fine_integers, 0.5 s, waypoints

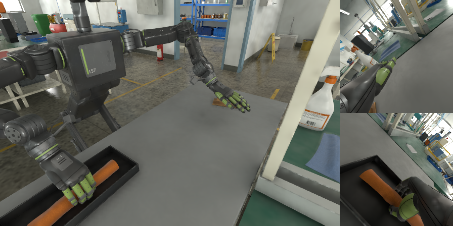R 502 -349 824, 0 0 -100, 96 26 0, 31, tips 16 24 124, 21 70 125, 4 70 125, -13 70 122, -28 69 110. L 634 264 850, 20 1 -98, -98 -3 -20, 28, tips 56 -104 74, 26 -140 101, 4 -153 102, -18 -145 98, -40 -122 85. Base. Camera 912 -425 1286, -56 63 -53, 76 66 -1
50223,-34901,82355,19039,24962,-47,3118,1559,2383,12412,2100,7047,12529,390,6954,12504,-1267,6974,12157,-2810,6919,10994,63355,26445,84973,-21436,20749,-2074,2785,5564,-10405,7396,2635,-14035,10090,446,-15343,10210,-1776,-14458,9776,-4008,-12246,8527,0,0,0

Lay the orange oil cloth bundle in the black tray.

48501,-35335,89833,19029,24960,-47,6443,1519,703,12421,2111,8676,12535,397,8640,12507,-1247,8755,12161,-2741,8744,10921,63343,26443,84992,-21445,20755,-2100,2790,5569,-10407,7387,2688,-14245,9759,447,-15284,10229,-1770,-14457,9779,-3948,-12207,8496,2,3,0
